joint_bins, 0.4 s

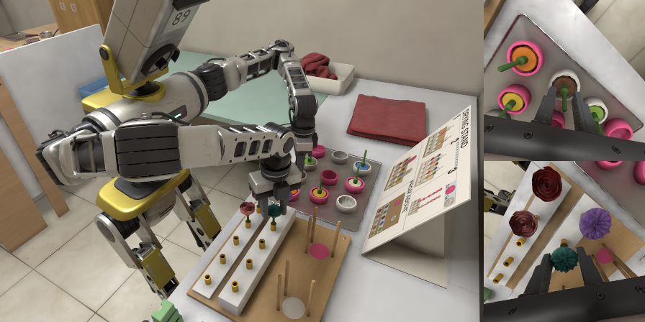R joints 115 1 -115 95 -65 66 -63, 376 52 921, 0 0 -100, 57 82 0, 38. L joints 101 82 -113 130 -96 80 -96, 313 312 867, 0 0 -100, -57 82 0, 26. Torso joints 368. Base. Camera 655 -426 1489, -49 63 -60, 81 59 -4

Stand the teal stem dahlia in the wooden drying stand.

128 128 128 128 128 128 128 126 128 128 128 128 128 128 128 14 128 128 128 128
